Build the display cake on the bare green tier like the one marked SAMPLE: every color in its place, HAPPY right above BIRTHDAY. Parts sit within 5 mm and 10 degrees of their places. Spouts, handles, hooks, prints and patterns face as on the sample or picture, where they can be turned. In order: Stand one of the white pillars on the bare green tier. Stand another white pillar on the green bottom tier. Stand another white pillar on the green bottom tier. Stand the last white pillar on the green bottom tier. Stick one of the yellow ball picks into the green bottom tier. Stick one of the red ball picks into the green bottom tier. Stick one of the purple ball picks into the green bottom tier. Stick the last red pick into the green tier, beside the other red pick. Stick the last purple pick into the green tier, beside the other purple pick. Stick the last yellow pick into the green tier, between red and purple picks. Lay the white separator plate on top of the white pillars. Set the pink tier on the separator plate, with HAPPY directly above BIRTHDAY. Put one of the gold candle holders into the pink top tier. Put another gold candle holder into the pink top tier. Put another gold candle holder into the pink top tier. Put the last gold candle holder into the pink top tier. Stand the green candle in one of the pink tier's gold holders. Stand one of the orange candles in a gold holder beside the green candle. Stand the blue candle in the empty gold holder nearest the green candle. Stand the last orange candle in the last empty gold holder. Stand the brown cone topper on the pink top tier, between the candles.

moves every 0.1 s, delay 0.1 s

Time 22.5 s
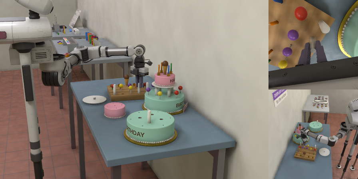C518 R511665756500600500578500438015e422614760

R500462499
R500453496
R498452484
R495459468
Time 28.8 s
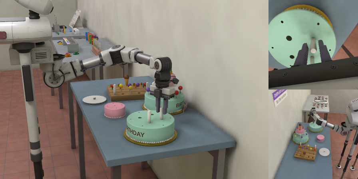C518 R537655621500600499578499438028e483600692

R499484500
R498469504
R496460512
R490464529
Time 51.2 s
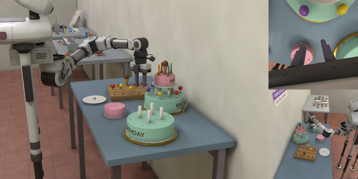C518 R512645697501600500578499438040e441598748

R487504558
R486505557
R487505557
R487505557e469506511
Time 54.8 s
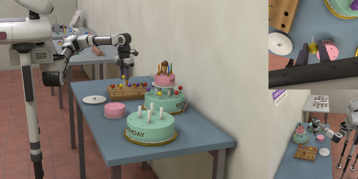C518 R489643716500600501578501438024e411597758

R507498439e538484484
R512498441e544488481
R516498442499500500500e552501480
R519498443e555504476
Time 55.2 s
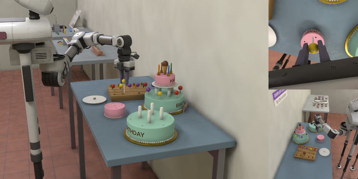C518 R491642691500600501578501438024e426592752

R523499444499500500500
R525498445
R528498446e550503463
R529498447e550510461
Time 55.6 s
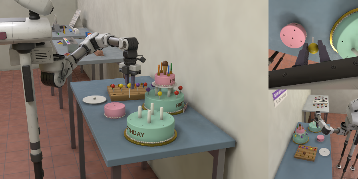C518 R500641669499600500578501438024e447591741

R530499447499500500500
R530498448
R530498448
R531498448
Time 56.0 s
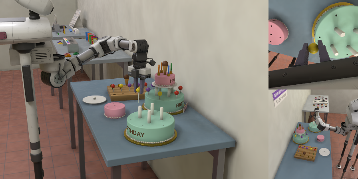C518 R512640648499600499578501438024e466594724

R531498448
R531498448
R531499448
R531500448
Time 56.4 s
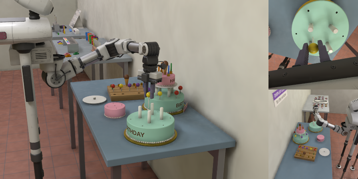C518 R524639627499600499578501438024e477594703

R529505452
R526512458499500500500
R519518470
R511519483
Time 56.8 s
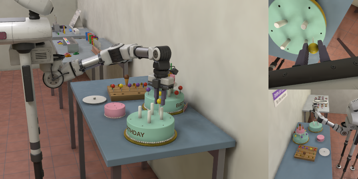C518 R535641608498600499578501438024e483597679

R505514494
R502507499
hold
hold
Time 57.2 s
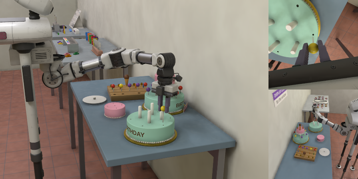C518 R538647603499600498578500438024e485601674

R501501501
R501503501500500499500
R501506501499500499500
R501507501
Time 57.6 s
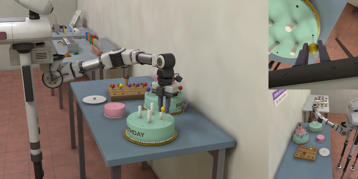C518 R539647603499600498578499438024e485601675

R500507500
R500507500
R500507500
R500510500
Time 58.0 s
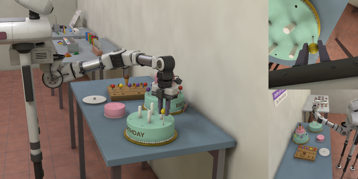C518 R539650603499600497578499438024e485602676

R500514500
R500517500
R500519500
R500519500
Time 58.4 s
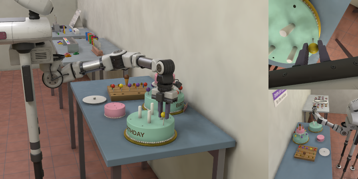C518 R539655603500600497578498438024e486604677

R500519500
R500513500
hold
hold
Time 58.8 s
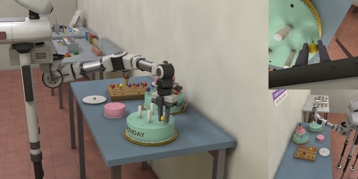C518 R539659603500600497578498438024e486606677

R501501500500500500500
hold
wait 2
R500500500500500500500
hold
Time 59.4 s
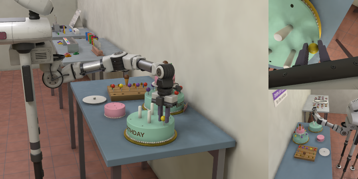C518 R539659603500600497578498437024e486606677

hold
hold
R500500500500500500516
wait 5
R500498500
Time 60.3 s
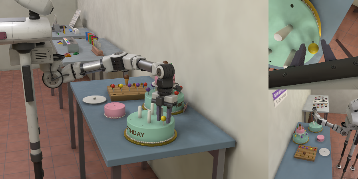C518 R539659603500600497578498437040e486606677

R500492500
R500482501
R498468507
R495460516
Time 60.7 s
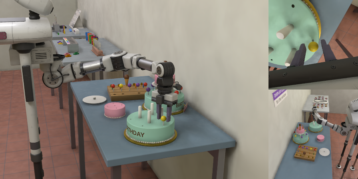C518 R539656604500600497578498437040e486605677

R489466533
R485479547
R482492556501500500500
R481500558
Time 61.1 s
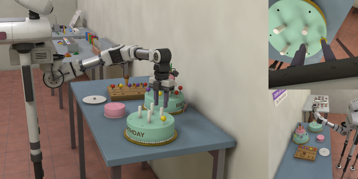C518 R535643615500600497578498437040e483598688

R481504558
R481504559
R481504559
R481504558
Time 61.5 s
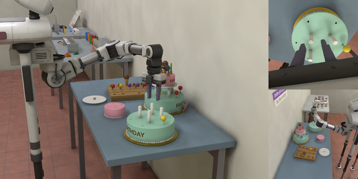C518 R527643638501600498578498437040e475597711

R481504558
R481504558
R481504558
R482504558
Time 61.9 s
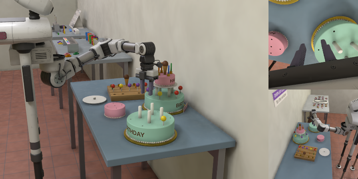C518 R519645661500600498578498437040e462598731

R483504559501500501500
R485504559
R487503559501500500500
R489504559
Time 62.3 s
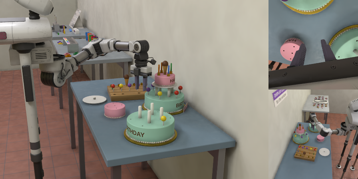C518 R512646684500600499578499437040e447601745

R492504560
R495504561
R498504561
R501504560
